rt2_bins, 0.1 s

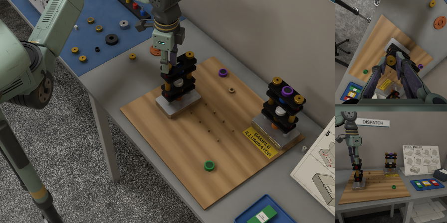R 575 -177 1021, 0 0 -100, 85 53 0, 24. Base. Camera 35 -824 1909, 38 46 -80, 76 -65 -1

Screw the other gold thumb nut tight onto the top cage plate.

0 128 128 128 128 128 128 183 128 128 128
